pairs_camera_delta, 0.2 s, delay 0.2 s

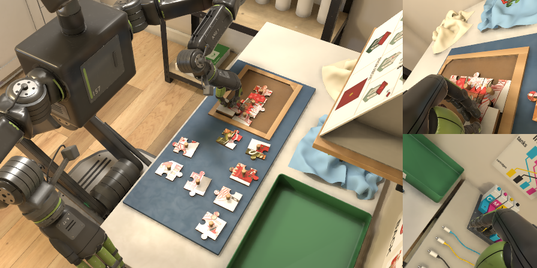R -209 232 822, -1 63 77, 86 39 -32, 96, tips 15 -12 123, 21 106 124, 4 106 125, -13 107 122, -28 104 102. L 87 -99 1328, 6 61 79, -96 25 -13, 5, tips 15 -36 124, 24 -54 125, 6 -58 126, -10 -41 63, -21 -40 57. Base. Camera 1010, 0 -64 -77

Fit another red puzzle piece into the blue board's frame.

R: position x=+0 y=+0 z=+0 | L: position x=-1 y=+2 z=+2 rotation rx=-0.4 ry=-0.4 rz=+0.4 grip=-4 thumb thumb_x=+0 thumb_y=-2 thumb_z=+0 index index_x=+0 index_y=+1 index_z=-1 middle middle_x=+0 middle_y=+1 middle_z=-1 ring ring_x=+0 ring_y=+0 ring_z=+0 little little_x=+0 little_y=+0 little_z=+0 | base forward=+0 left=+0 turn_left=+0.0
